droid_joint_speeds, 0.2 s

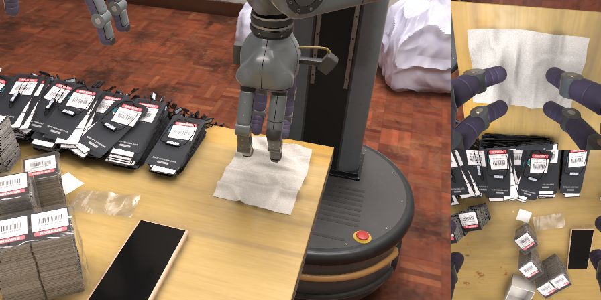R joints 109 51 -97 89 102 -98 -51, 694 -300 260, 0 0 -100, 0 100 0, 151, tips 22 -87 176, 22 87 176, -22 87 176, -22 -87 176. L joints 90 25 -96 81 -89 84 59, 608 -19 68, 0 0 -100, 100 4 0, 43, tips 22 31 176, 22 -31 176, -22 -31 176, -22 31 176. Torso joints 521. Camera 1292 136 547, -77 -25 -58, -31 95 0

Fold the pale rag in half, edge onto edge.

[0.00, 0.00, 0.00, -0.01, 0.00, 0.00, 0.00, 0.00, 0.000, 0.000, 0.000, 0.000, 0.000, 0.000, 0.000, 0.000, 0.000, 0.000, 0.000, 0.000, -0.08, -0.02, -0.04, -0.06, -0.05, -0.08, -0.15, 0.81, 0.000, -0.015, -0.002, 0.000, 0.024, -0.005, 0.000, 0.023, -0.005, 0.000, -0.022, -0.005, 0.000]
